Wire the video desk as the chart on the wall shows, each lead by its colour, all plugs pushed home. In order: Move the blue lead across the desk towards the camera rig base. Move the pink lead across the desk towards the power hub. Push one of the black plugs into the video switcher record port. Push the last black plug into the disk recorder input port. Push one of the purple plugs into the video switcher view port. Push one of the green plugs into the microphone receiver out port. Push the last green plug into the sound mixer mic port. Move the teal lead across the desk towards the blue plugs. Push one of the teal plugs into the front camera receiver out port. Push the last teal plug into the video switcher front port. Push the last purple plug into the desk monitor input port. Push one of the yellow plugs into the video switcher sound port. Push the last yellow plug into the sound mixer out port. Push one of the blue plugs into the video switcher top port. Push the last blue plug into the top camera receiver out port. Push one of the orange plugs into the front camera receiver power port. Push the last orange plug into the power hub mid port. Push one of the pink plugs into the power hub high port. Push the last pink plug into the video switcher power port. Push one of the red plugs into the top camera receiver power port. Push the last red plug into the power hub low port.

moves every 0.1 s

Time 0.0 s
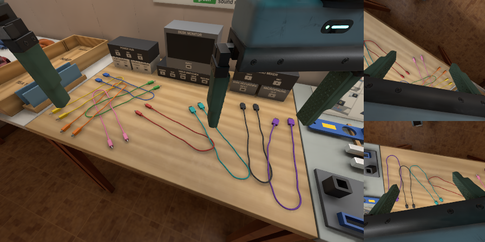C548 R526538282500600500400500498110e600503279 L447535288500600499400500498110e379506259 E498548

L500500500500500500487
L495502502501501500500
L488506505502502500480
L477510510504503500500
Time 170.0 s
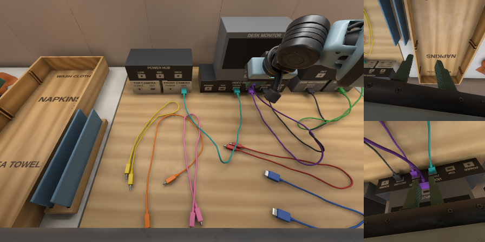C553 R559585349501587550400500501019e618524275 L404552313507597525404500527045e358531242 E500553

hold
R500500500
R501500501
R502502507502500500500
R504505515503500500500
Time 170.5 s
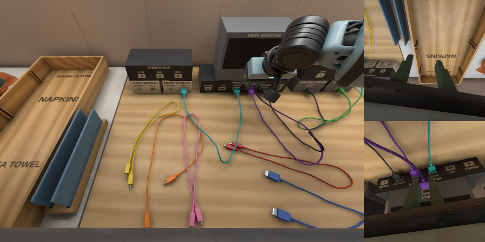C553 R560585351501586551400500501019e617524275 L404552313507597525404500527045e358531242 E500553

R504505518503500500500
R503503516
R502501513502500500500
R500501512
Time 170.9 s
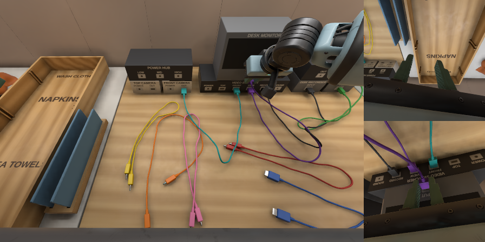C553 R561587357501585553400500501019e616526277 L404552313507597525404500527045e358531242 E500553

R500500513
R500500514
R500500513
hold
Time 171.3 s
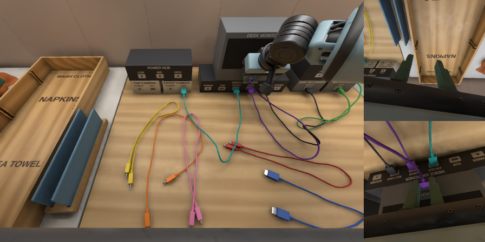C553 R561587360501585552400501501019e614527279 L404552313507596525404500527045e358531243 E500553

hold
R500500505e500496499
R500500499
R499499492501500501500
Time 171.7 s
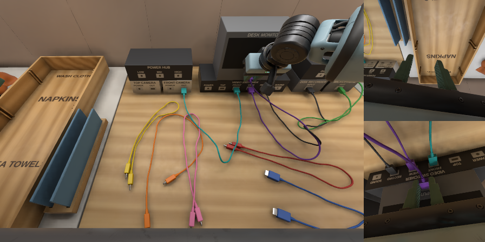C553 R561586359501585553400501501019e615525277 L404551313507597525404500527045e358531242 E500553

R497497486499500500500
R495494481497500500500
R494492482496500500500
R497496490497500500500
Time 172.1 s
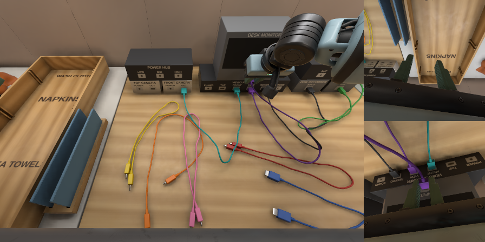C553 R560584353501586551400500502019e616524276 L404551313507596525404500528045e359531242 E500553

hold
hold
hold
R504504505502500500500
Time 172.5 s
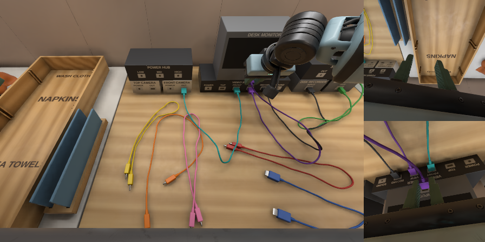C553 R559584352501587550400500501019e616524276 L404551313507597525404500527045e358531242 E500553

R507507510504500500500
R505506512
R502502512
R500500511
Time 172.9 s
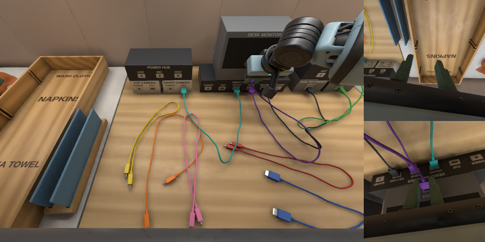C553 R561586357501585553400500501019e616526277 L404551313507597525404500527045e358531242 E500553

R500500510
R501501512501500500500
R501501514e494497504
R501501512e496499503
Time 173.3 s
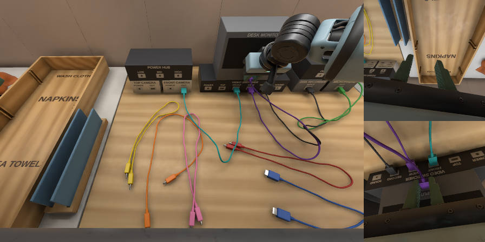C553 R561586360500586552400500501019e614525279 L404551313507596525404500527045e358531242 E500553

Re498502502
hold
hold
R502502507509501500500
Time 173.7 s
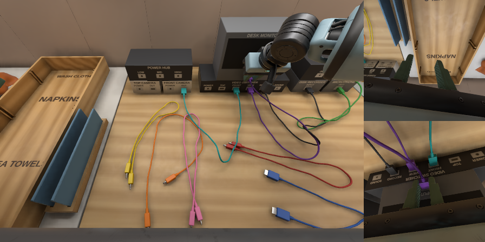C553 R561587360501586551400500501019e614526279 L404551313507596525404500527045e358531243 E500553

R501502505514501500500
R501501508510500500500
R501500512
R501500514
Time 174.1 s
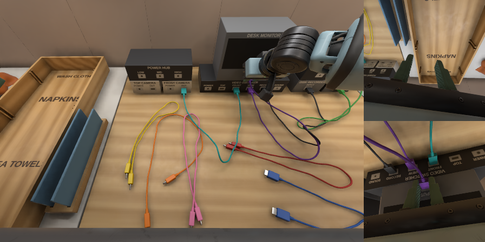C553 R561587360501580560400500501019e616527278 L404551313507596525404500527045e358531243 E500553

R501500515
R501500515
hold
hold
R501500509
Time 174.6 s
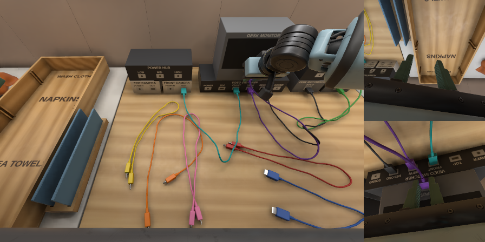C553 R561587360501581559400501501019e616527278 L404551313507596526404500527045e358531243 E500553

R501500502
R501500495e505497495
R500499489501501500500
R498496485496501500500
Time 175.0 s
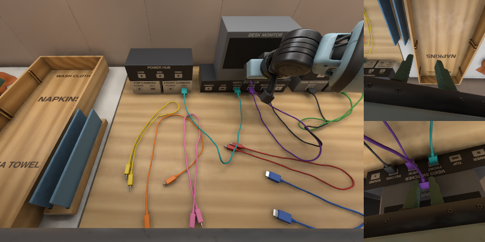C554 R561587357501579562400501501019e617526275 L404552313507597525404500527045e358530241 E500553

R496494484491500500500
R496493489491500500500
R497496493492500500500
R498498496495500500500
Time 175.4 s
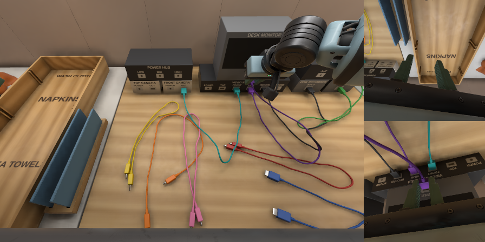C553 R560585353501586551400500501019e617524275 L404551313507597525404500527045e358531242 E500553

hold
hold
hold
R503504507502500500500
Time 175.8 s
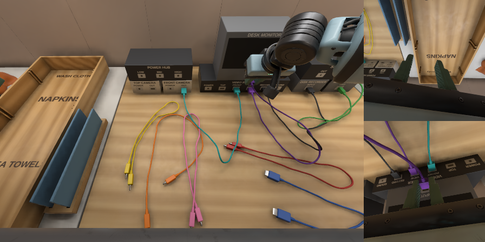C553 R559584352501587550400500501019e616523276 L404551313507597525404500527045e358531242 E500553

R506507514504500500500
R504506515
R501502514
R499500513
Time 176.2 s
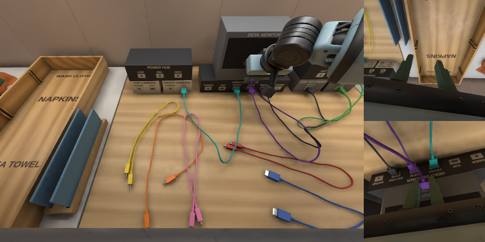C553 R561586358501585553400500501019e615526277 L404551313507597525404500527045e358531242 E500553

R501500515
R501500514e494497504
Re497498502
hold
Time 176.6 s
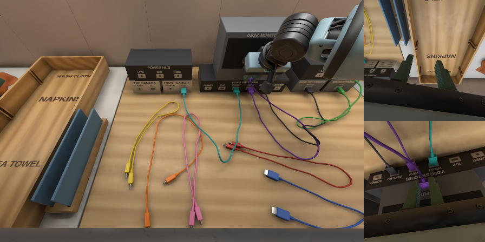C553 R561587360501586551400501501019e613525279 L404551313507596525404500527045e358531243 E500553

hold
R501501507509500500500
R501502505514500500500
R501501508511500501500
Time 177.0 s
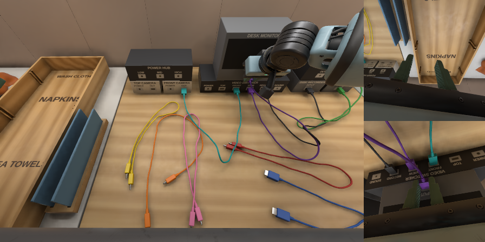C553 R561587359501581559400501501019e616527277 L404552313507596525404500527045e358531242 E500553

R500500512
R500499514
R501499515
R501500515
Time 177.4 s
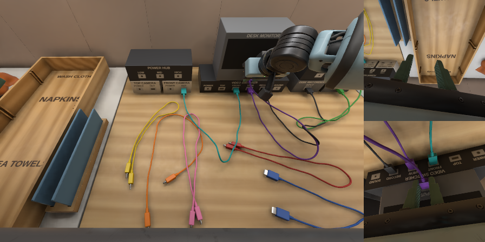C553 R561588360501581559400500501019e616527278 L404552313507596525404500527045e358531243 E500553

hold
R501500515504501500500
hold
hold
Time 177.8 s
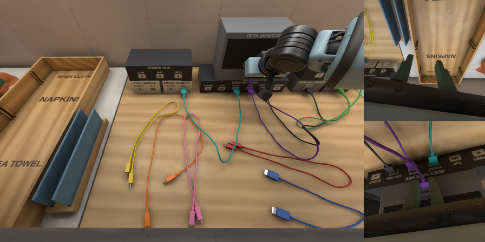C553 R561588360501581559400500501019e616527278 L404552313507596526404500527045e358531243 E500553

R501500509
R501500502
R500499495503500500500e505497495
R499498489500500500500
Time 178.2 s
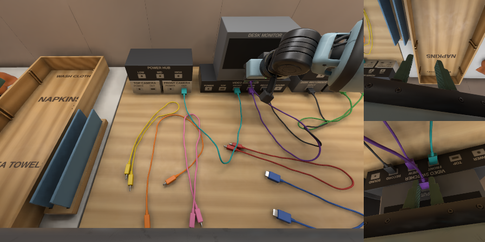C554 R561587358501579561400500501019e617526275 L404552313507597525404500528045e358530241 E500553

R498496485496500500500
R496494483492500500500
R496493488491500500500
R497496493491500500500
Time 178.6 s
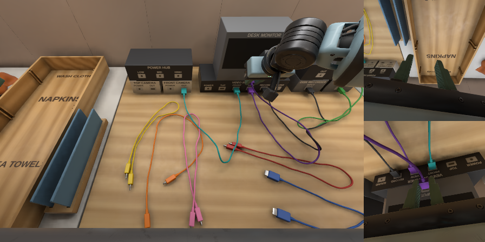C553 R560585353501585552400500501019e617524275 L404551313507597525404500527045e358531242 E500553

R498498497
hold
hold
hold
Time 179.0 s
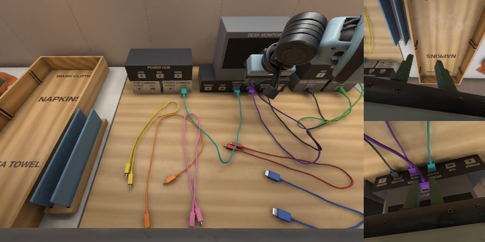C553 R559584352501587550400500501019e616523276 L404551313507597525404500527045e358531242 E500553

R503504507
R506507513501500500500
R504505514
R501502513
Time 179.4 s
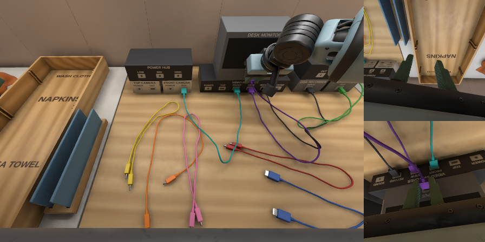C553 R561586357501586551400500501019e615525277 L404551313507597525404500527045e358531242 E500553

R500500513e492498506
R500500515
R501500514
hold
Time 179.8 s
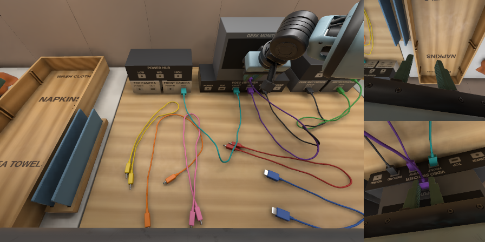C553 R561587360501587549400500501019e613525280 L404552313507596525404500527045e358531243 E500553

hold
R501500505
R501500502
R500500500
R500500499
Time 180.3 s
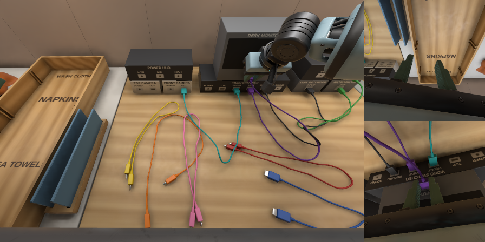C553 R561587359501586550400500501019e614525278 L404552313507597525404500527045e358531242 E500553

hold
hold
R500500499500500500518
hold
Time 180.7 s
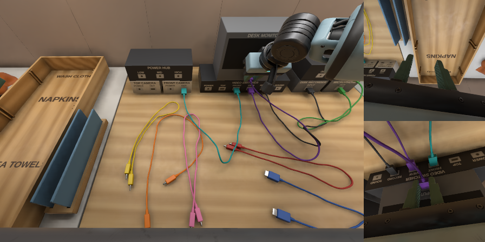C553 R561587359501586551400500501021e614525278 L404552313507597525404500527045e358531242 E500553

hold
hold
R500497495
R500491487
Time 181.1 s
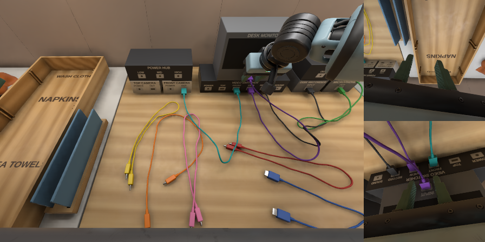C553 R561586358501586551400500501037e615525277 L404552313507597525404500527045e358531242 E500553

R497485476500498500500
R492481465500493500500e516490483
R485484464500486500500e514490484
R476491470499479500500
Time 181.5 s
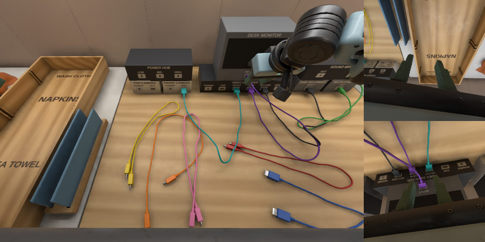C553 R557579345495586551400500490037e620521271 L404552313507597525404500528045e358531242 E500553

R469498476499474500500
R466502478499471500500
R465502479500469500497
R465501479500469501500e496502504
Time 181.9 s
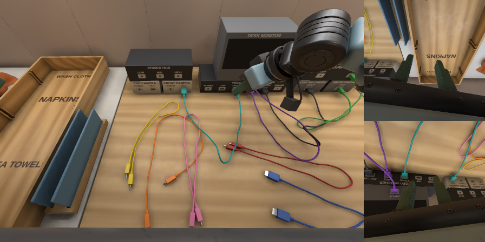C553 R543579335475586544413501450034e621523271 L404552313507597525404500527045e358531242 E500553

R465502478499469501500e494501506
R466502478499469500500e493503508
R466502478500469500497e489504511
R467502478500469500500e488505512
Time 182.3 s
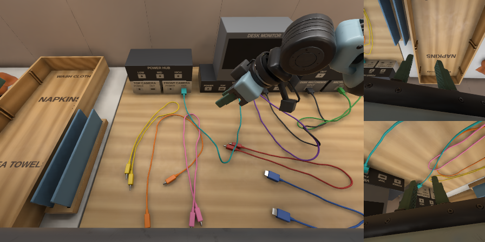C553 R528580326458586527446500416031e618523274 L404552313507597525404500527045e358531242 E500553

R467501478500469500500e486508514
R467502477500469500500e482508516
R468502477500469500500e479507517
R468502476500469501500e477508517
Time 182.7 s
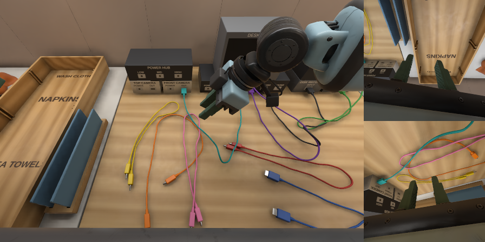C553 R513581316450587506490501401031e610526281 L404552313507597525404500527045e358531242 E500553

R468502476500469501500
R469502477499469500500
R470501477500469500500
R470502477500469500500e463508517
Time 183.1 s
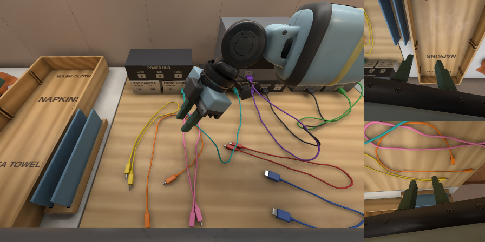C553 R500581306453586482536500407031e597531289 L404552313507597525404500527045e358531242 E500553

R471502477500469500500e461505515
R471502478500469500500e456506514
R471502478500469500500e456507511
R471501478500469500500e452507509
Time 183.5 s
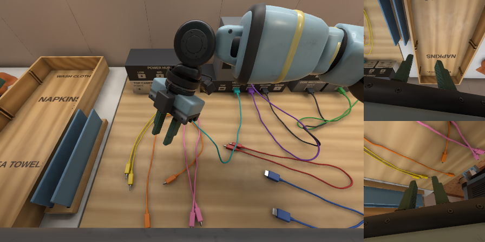C553 R487582296467586462575500434031e579534295 L404552313507597525404500527045e358531242 E500553

R472501478500469500500e449506506
R472503479500470500500e450505502
R473502480501470501500e448502499
R474503480500471500500e449503495
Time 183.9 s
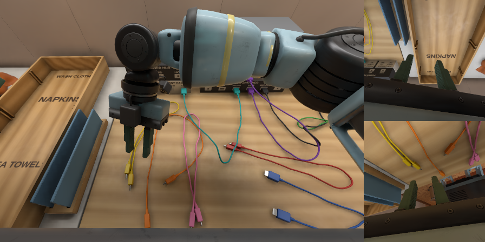C553 R474583287487587452597500475031e556535297 L404551313507597525404500527045e358531242 E500553

R477505483500474500500e455504492
R481509487500479501500e463505492
R489515492500487500500
R495519497
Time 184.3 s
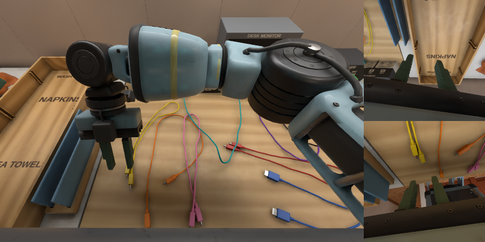C553 R466587281503586450600500506031e540538294 L404552313507597525404500527045e358531242 E500553

R499515500501499500500
hold
R500501500
R500500500
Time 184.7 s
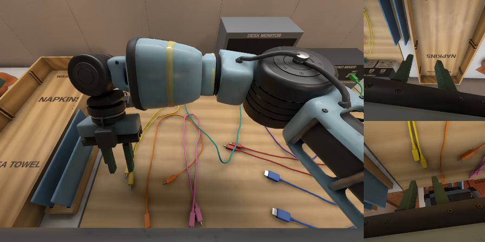C553 R466591281504587450600500507031e539541294 L404552313507597525404500527045e358531242 E500553

hold
R501504499
R502511497500499500500
R502519496500498500500
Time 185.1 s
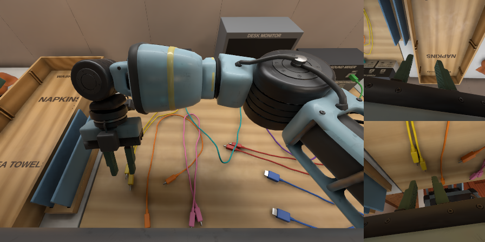C553 R466594280504587450600500508031e539542294 L404552313507597525404500527045e358531242 E500553

R502525495500497500500e501512499
R502526496e500511499
R501523499e500511499
R500516503e499509499
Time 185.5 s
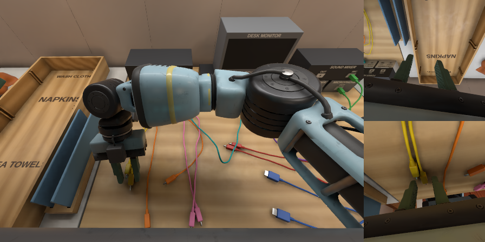C553 R467605279505587450599500510031e539547293 L404552313507597525404500527045e358531242 E500553

R499508508e497504499
R499502509
hold
hold
